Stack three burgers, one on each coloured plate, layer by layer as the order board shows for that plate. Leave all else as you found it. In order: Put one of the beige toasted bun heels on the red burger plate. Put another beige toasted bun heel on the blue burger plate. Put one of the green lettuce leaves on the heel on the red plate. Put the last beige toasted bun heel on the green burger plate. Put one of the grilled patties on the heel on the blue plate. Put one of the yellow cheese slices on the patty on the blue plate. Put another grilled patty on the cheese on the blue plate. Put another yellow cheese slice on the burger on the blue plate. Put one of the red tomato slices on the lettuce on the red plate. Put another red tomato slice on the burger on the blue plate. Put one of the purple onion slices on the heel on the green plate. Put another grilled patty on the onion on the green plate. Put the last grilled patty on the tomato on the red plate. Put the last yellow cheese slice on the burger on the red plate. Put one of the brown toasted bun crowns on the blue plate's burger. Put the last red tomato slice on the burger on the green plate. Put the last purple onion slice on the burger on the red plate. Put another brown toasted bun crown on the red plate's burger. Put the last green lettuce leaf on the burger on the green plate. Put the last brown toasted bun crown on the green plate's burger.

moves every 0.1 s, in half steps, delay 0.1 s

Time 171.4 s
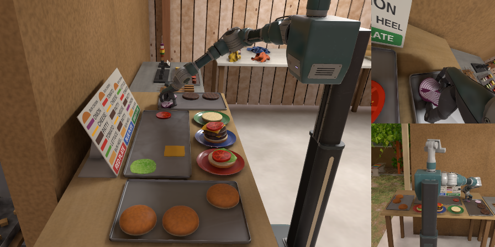C526 R479660636502600499425502566035t515511612i515580609m506544571r490540563l478539557e567565629

R503450497m500500501e508474512
R503454497m500500501r500500501l501500501
R501468497
Rm500500501
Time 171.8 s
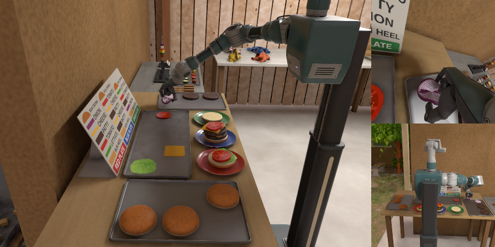C526 R480652636501600499425502566036t515511612i515581610m506543572r490541564l479539558e569560632

hold
hold
hold
hold
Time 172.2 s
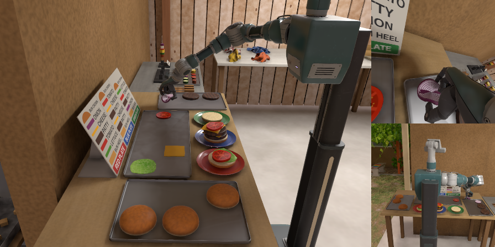C526 R479651636502600499425502566036t515511612i515581610m506543573r490541564l479539558e569560632

R522496483
R544496465
R568496449501500502500
R581496439
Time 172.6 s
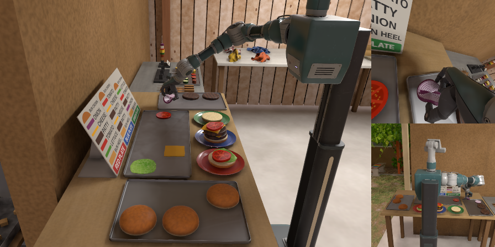C526 R485651632501600499425501566035t515511612i515581610m506543573r490541564l479539558e574559635

R588496432
R588498432e535490518
R588498432500500500500
R588496432
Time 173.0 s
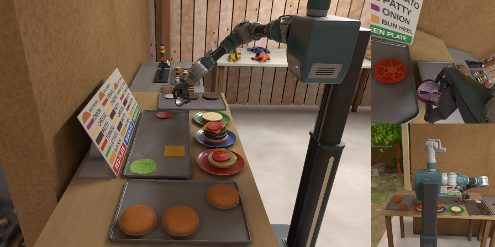C526 R503651619500600500425501566035t515511612i515581610m506543573r490541564l479539558e583557640

R590498432
R589498430
R590498432
R588500432500500500500
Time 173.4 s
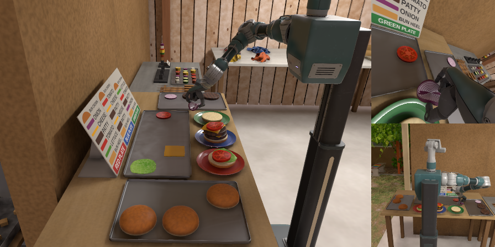C526 R522650605500600500425500566035t515511612i515581610m506543573r490541564l479539558e588558642

R583508436e497512497
R572518443
R547528462
R526532481
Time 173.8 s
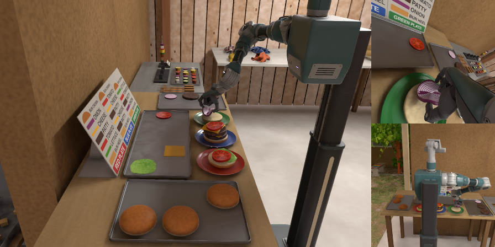C526 R538653592500600500425500566035t515511612i515581610m506543573r490541564l479539558e586562640

R508522493
hold
hold
hold
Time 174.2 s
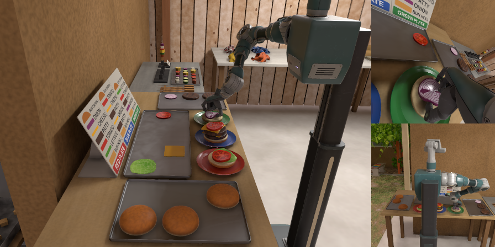C526 R539656592500600500425500566036t515511612i515581610m506543573r490541564l479539558e585564640

R501494497t501501502i500499502r500500501
R501488497t503496508i500504510m500500501l500500501
R502478499t502491511i500511514
R502470499t499490509i501508511m500500501r500500501l500500501
R501464497t499492505i501504505m500500501
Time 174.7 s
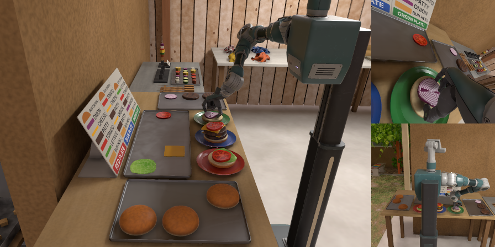C526 R539653592500600500425500566048t517504621i515591623m506543573r490541565l479539559e586562641

R503462497t501497502i500503502
R502466499t502499501
R501474497t499500500
R501484497
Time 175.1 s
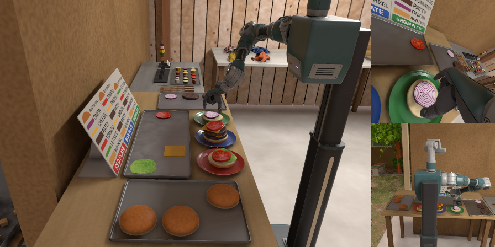C526 R539646592500600500425500566056t517499625i515596626m506543574r490541566l479539559e589559642

hold
hold
hold
Rt500498500i500502499m500500501
Rt500490498i501511495m499505511r500499505l500500501
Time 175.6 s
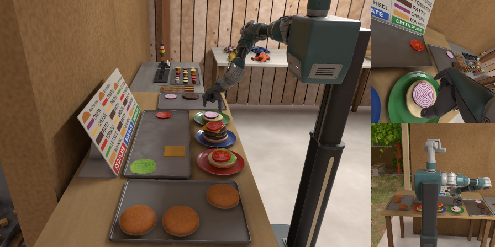C526 R539645592500600500425500566058t515497624i515597625m506543575r490541566l479539559e589559642

Rt497479494i503521491m498527535r498508528l500499515
Rt498473487i505527486m498564538r494542547l497520540
Rt501476485i505523486m499577519r494580534l492562538
Rt501486488m500555499r497573511l490583506
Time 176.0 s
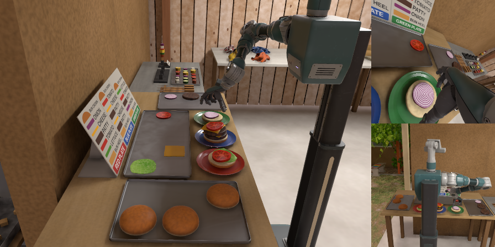C526 R539645592500600500425500566096t515467610i520627610m504614615r484599616l473580606e589559642

Rt499495493m500524493r502544493l494559487
Rt498498497m500510495r503519491l499525484
Rt500499499l501507493
R497498511500498500500t502505505i500493506m500496505r501495505l502496504
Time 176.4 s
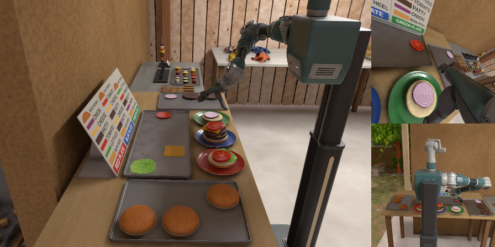C526 R539645592500600500425500566096t514464607i521630608m504630608r487629606l470622587e589559642

R491500537502496499500t502511509i500487510m500489510r500489509l502491509
R481500567503492501500t501511509i500487510m500488510r500488509
R474500590501490502500t500510506i500494504m500494504r500495504l501496503
R469498602501488502500t500506504i500495504m500494504r500496503l500497502
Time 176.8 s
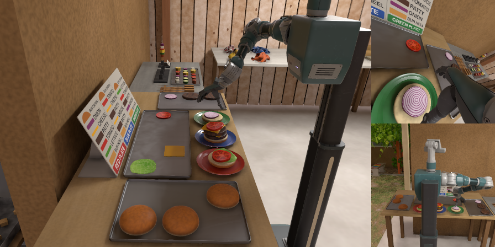C526 R535645604500600500422500562096t515475616i521617618m504618619r487617616l472613596e598555645

R467498607500486500500t500505502r500497502
R467500607500486500500t500499500i500497501m500498501l500499501
R467500607501486502500t500505501i500492502m500495501
R469498606501486502500t500498499i500499500m500499500
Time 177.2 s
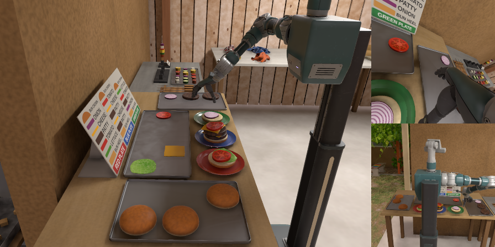C526 R527646627500600500416500554096t515480618i521611620m504614621r487614617l472612597e608550647

R467498607501486502500t500502500i500500501
R467498607501486502500t500508503i500497502m500498501
R469500606501486502500t500500501i500501500m500501500
R470500604503488501500
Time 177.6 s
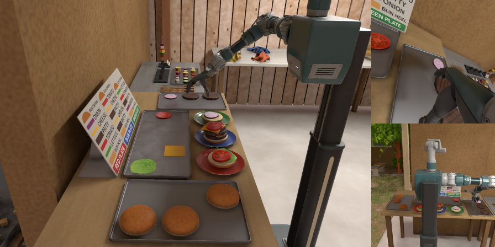C526 R520646650500600500411500545096t515485620i521610622m504612622r487614617l472611597e609549647

R469500602502488499500i500504498
R472498589500488500500e463510497
R478498570501490502500e465508496
R487496544503492503500e474502498
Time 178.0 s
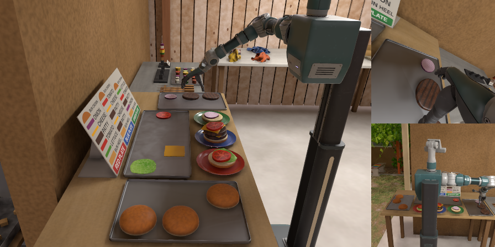C526 R513646670499600500407499537096t515480619i521613620m504614621r487614617l472611597e603550646

R497498516503496501500
hold
R505500494
hold
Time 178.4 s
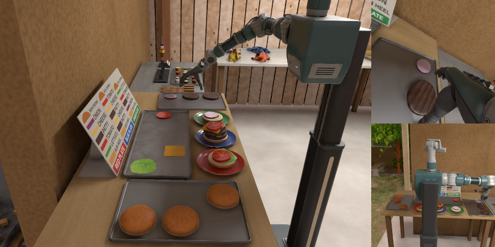C526 R512646672499600501407499536096t515480619i521613620m504614621r487614617l472611597e602550646

hold
R502518493
R502538493
R503552495
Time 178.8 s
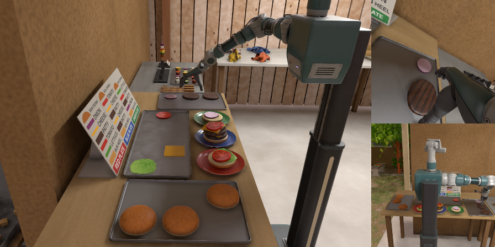C526 R512650672499600500407499536096t515480619i521613620m504614621r487614617l472611597e599552646

R501552496
R503544495
R505530494
R506514494
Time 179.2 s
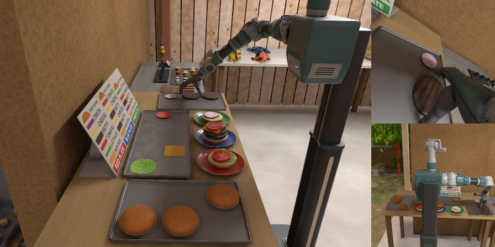C526 R512660672499600500407499536096t515480619i521613620m504614621r487614617l472611597e594556644

hold
hold
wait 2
R502498493t500504502i500496502m500497502r500497502l500497502
R502500493t500510505i500491505m500492504r500491504l500492506
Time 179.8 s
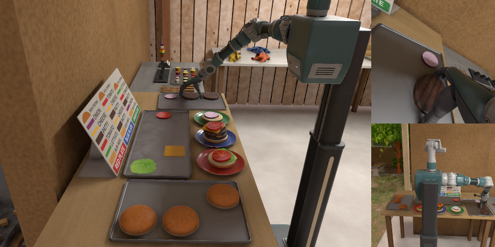C526 R512660672499600500407499536096t515480619i521613620m504614621r487614618l472611597e593556644

Rt500513505i500488505m500488504r500488504l500490507
Rt500513503i500487503m500487502r500488502l500491506
Rt500511502m500487501r500494501l500493504
Rt501502501i500498500m500501500r500498500l500498501
